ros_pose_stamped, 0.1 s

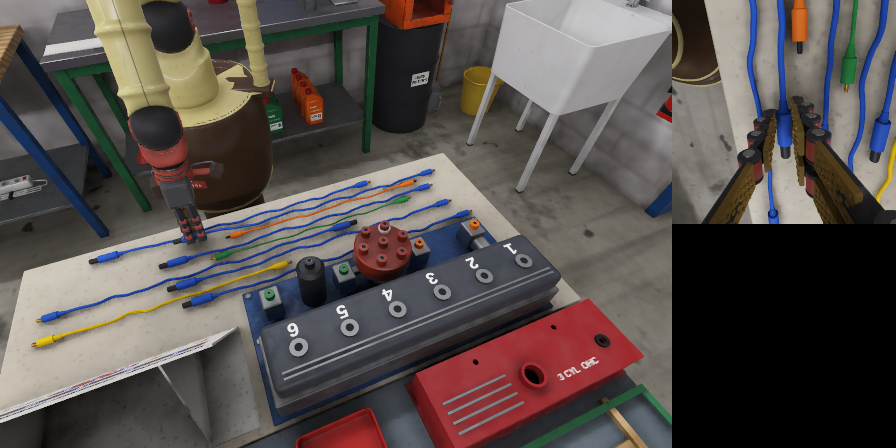R 442 91 36, 4 -7 -100, 92 38 1, 15. Base. Camera 949 444 659, -65 -3 -76, -2 100 -2
pose: {position: {x: 0.4421, y: 0.0913, z: 0.0362}, orientation: {x: 0.556, y: 0.830, z: -0.020, w: 0.038}}
gripper: {position: 0.0148}
base: {forward: 0.0000, left: 0.0000, turn_left: 0.000}

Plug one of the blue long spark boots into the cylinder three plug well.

pose: {position: {x: 0.4453, y: 0.1043, z: 0.0769}, orientation: {x: 0.564, y: 0.826, z: 0.012, w: -0.015}}
gripper: {position: 0.0001}
base: {forward: 0.0002, left: 0.0000, turn_left: 0.000}
